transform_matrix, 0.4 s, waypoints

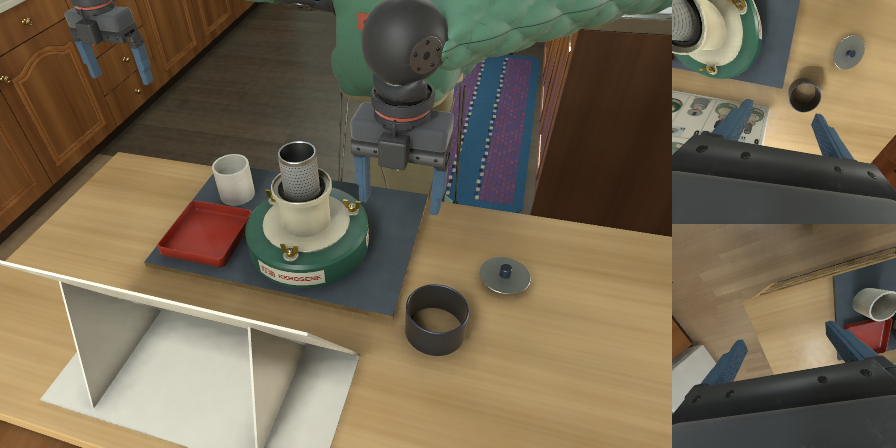R 653 -387 224, 0 0 -100, 0 100 0, 110. L 865 215 227, 0 0 -100, 0 100 0, 83. Camera 1367 336 663, -67 -29 -68, -34 94 -6
right matrix: -1.000 0.000 -0.002 0.653 0.000 1.000 0.001 -0.387 0.002 0.001 -1.000 0.224; gripper: 0.110
left matrix: -1.000 -0.003 0.004 0.865 -0.003 1.000 0.002 0.215 -0.004 0.002 -1.000 0.227; gripper: 0.083

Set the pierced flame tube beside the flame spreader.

right matrix: -1.000 0.000 -0.001 0.653 0.000 1.000 0.000 -0.387 0.001 0.000 -1.000 0.224
left matrix: -1.000 -0.001 0.001 0.801 -0.001 1.000 0.003 0.065 -0.001 0.003 -1.000 0.246
